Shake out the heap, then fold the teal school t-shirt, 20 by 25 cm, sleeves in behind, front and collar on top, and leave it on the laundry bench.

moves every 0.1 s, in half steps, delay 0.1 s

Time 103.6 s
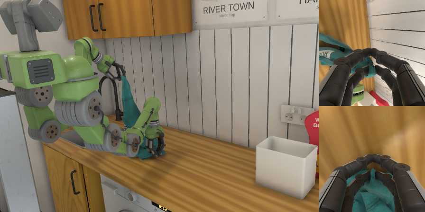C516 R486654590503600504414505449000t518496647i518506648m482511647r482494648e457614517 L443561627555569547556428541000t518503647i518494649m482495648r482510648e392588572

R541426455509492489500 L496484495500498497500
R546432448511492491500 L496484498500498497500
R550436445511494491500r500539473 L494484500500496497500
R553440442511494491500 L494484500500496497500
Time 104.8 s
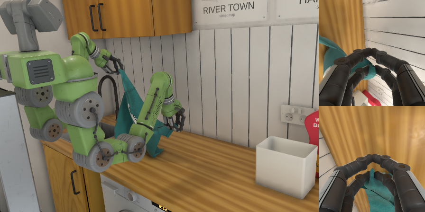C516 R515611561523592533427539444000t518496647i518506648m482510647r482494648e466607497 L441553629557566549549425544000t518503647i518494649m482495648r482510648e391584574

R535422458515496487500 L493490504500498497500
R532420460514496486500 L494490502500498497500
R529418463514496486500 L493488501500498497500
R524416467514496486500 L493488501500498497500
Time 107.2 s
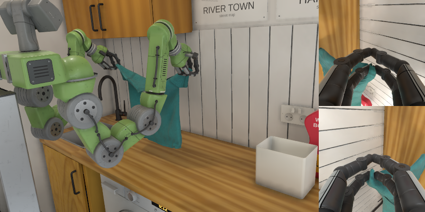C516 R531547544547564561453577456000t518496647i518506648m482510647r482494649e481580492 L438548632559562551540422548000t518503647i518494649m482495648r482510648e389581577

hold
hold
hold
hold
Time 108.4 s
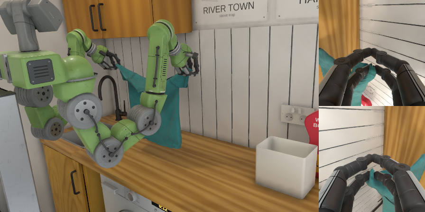C516 R531547544547564561453577456000t518496647i518506648m482510647r482494649e481580492 L438548632559562551540422548000t518503647i518494649m482495648r482510648e389581577

hold
hold
hold
hold
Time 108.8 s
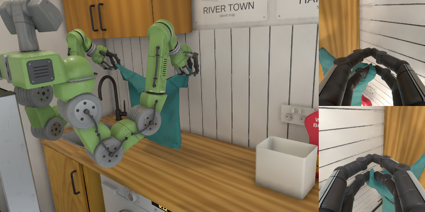C516 R531547544547564561453577456000t518496647i518506648m482510647r482494649e481580492 L438548632559562551540422548000t518503647i518494649m482495648r482510648e389581577

hold
hold
hold
hold
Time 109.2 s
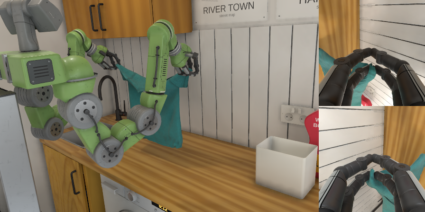C516 R531547544547564561453577456000t518496647i518506648m482510647r482494649e481580492 L438548632559562551540422548000t518503647i518494649m482495648r482510648e389581577

hold
hold
hold
hold
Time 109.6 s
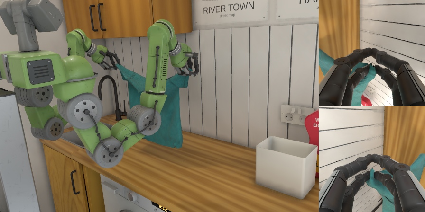C516 R531547544547564561453577456000t518496647i518506648m482510647r482494649e481580492 L438548632559562551540422548000t518503647i518494649m482495648r482510648e389581577

hold
hold
hold
hold
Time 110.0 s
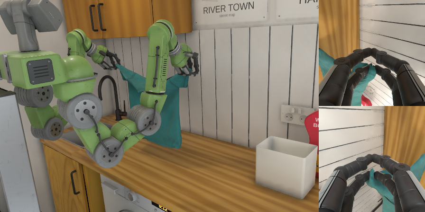C516 R531547544547564561453577456000t518496647i518506648m482510647r482494649e481580492 L438548632559562551540422548000t518503647i518494649m482495648r482510648e389581577

hold
R492544496508500494500 L496544493506500495500
R488582495514502488500 L497580487509498489500
R488568495511500491500 L495566488508498491500e490586479
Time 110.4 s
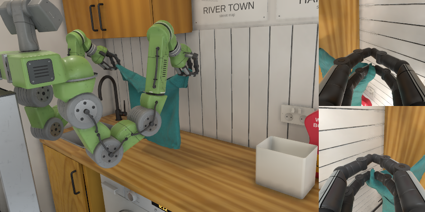C516 R530553544549560563456579458000t518496647i518506648m482510647r482494649e480593492 L438554631560560553539420546000t518503647i518494649m482495648r482510648e388592575

R495510497505500496500 L499510496
R509420508503500497500 L508422509503500497500
R518342519506500495500 L518344519506500495500
R515346518506500492500 L517348517508500494500
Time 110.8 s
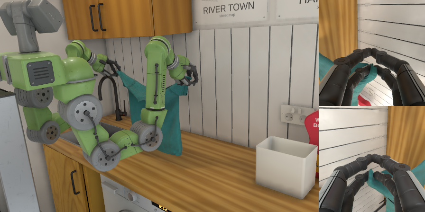C516 R531548545551555566459583463000t518496647i518506648m482510647r482493649e485583495 L439548632562555555535417543000t518503647i518494649m482495648r482510648e390583578

R506418508 L508418506
R495520494500500500500 L494518492500500500500
R482616479498500504500 L480614480497500503500
R474664472495500507500 L474664472494500505500
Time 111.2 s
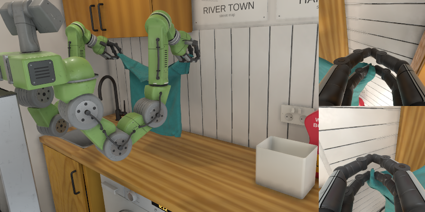C516 R532539547552554566460584463000t518496647i518506648m482510647r482493649e484584494 L440539633563554556534416542000t518503647i518494649m482495648r482510648e390583577

R480616480e442592462 L482618479e483602470
R494532492 L494534492e502530499
R509426511502500499500 L509426511502500499500
R522348523505500493500 L521348524505500496500
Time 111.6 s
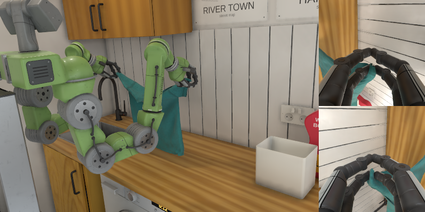C516 R530556544551556565458582462000t518496647i518506648m482510647r482493649e479591491 L437556630562556555535417544000t518503647i518494649m482495648r482510648e389591576

R520348520505500493500 L520350520506500495500
R506418508505500496500 L508418506
R492518491502500499500 L492516491502500499500
R478614477497500503500 L479614478497500503500
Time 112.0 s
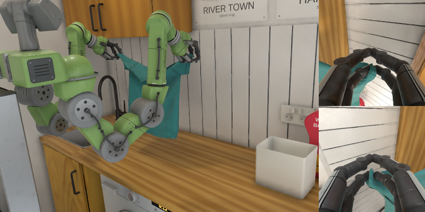C516 R533534548553553566460584464000t518496647i518506648m482510647r482493649e483576494 L441534634563553556534416542000t518503647i518494649m482495648r482510648e391576580

R474662472494500505500 L474664472494500505500
R480616480 L482616479
R495534494 L495532494
R513428512502500499500 L512428514502500499500
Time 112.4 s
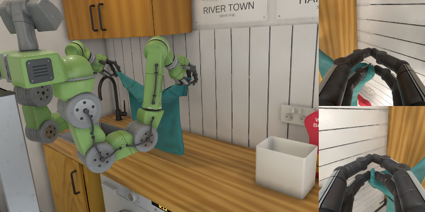C516 R529558543552555565459583462000t518496647i518506648m482510647r482493649e476596489 L437558630562555555535417543000t518503647i518494649m482495648r482510648e387596573

R525348523505500496500 L522348523505500496500
R518344519506500495500 L518346519506500495500
R504416505 L507416505e518436527
R489516491502500499500 L491516489502500499500
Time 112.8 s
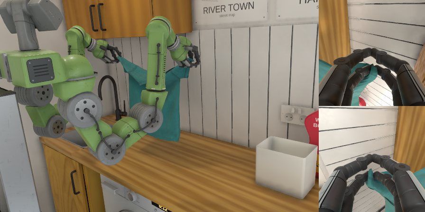C516 R533534548552553566460584464000t518496647i518506648m482510647r482493649e483574494 L441534635563554556534416542000t518503647i518494649m482495648r482510648e392574581

R479616478497500503500 L478614477497500503500
R475666474494500505500 L474664472494500505500
R482618481 L483618480494500505500
R494546492 L494546492
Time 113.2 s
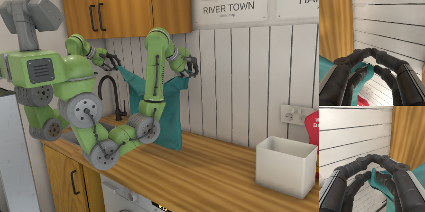C516 R529556544552556565459583462000t518496647i518506648m482510647r482493649e476596489 L437557630562556555535417544000t518503647i518494649m482495648r482510648e387595573

hold
hold
R499498498500500503500
hold
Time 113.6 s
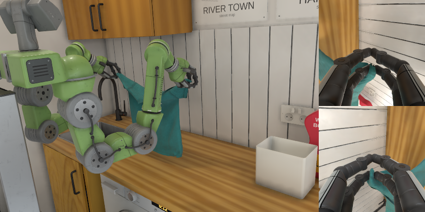C516 R530559544551556565458582462000t518496647i518506648m482510647r482493649e476596489 L438559631562557554536418545000t518503647i518494649m482495648r482510648e387596573

hold
hold
hold
R500500500
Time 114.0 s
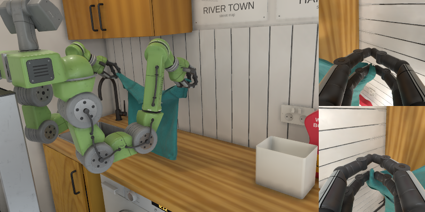C516 R529559544551557565458582462000t518496647i518506648m482510647r482493649e476596489 L437559630562557554536418545000t518503647i518494649m482495648r482510648e387596573

hold
hold
hold
hold
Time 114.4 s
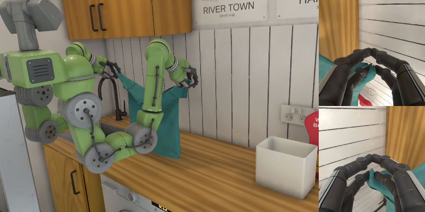C516 R530559544551557565457582462000t518496647i518506648m482510647r482493649e476596489 L438559630562557554536418545000t518503647i518494649m482495648r482510648e387596573

hold
hold
hold
hold
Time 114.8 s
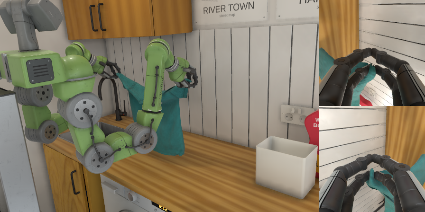C516 R529559544551557565458582462000t518496647i518506648m482510647r482493649e476596489 L437559630562557554536418545000t518503647i518494649m482495648r482510648e387596573

hold
hold
hold
hold
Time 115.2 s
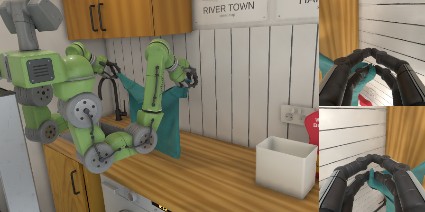C516 R530559544551557565458582462000t518496647i518506648m482510647r482493649e476596489 L437559630562557554536418545000t518503647i518494649m482495648r482510648e387596573

hold
hold
hold
hold
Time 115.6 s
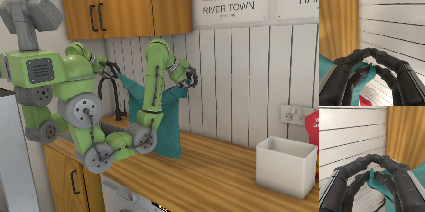C516 R529559544551557565458582462000t518496647i518506648m482510647r482493649e476596489 L437559630562557554536418545000t518503647i518494649m482495648r482510648e387596573

hold
hold
hold
hold
